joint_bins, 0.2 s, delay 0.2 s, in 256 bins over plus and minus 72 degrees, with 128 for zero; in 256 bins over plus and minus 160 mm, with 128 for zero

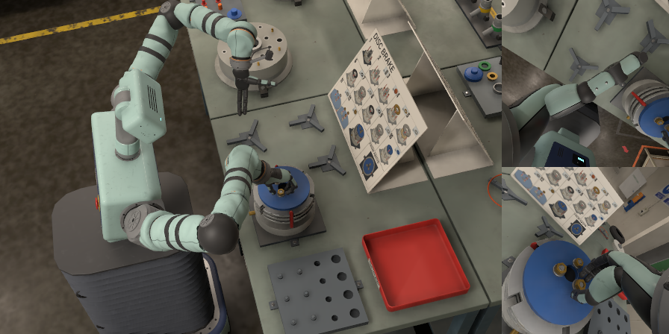R joints 144 72 -114 133 -122 76 -107, 457 -150 1031, 0 0 -100, 100 -7 0, 25, tips 13 20 105, 18 58 105, 3 58 106. L joints 113 78 -74 108 -71 100 -69, 419 112 1112, -21 -89 -41, 9 -44 89, 71, tips 101 -4 42, 19 -89 104, 4 -85 108. Torso joints 181. Base. Camera 246 -1158 2545, 8 59 -80, 97 -23 -7

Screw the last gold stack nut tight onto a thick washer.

128 127 128 128 128 130 131 40 128 130 128 128 126 128 128 126 128 128 128 128 128 128 128 128 226 128 128 128 128 128 128 128 128 128 128 128 128 128
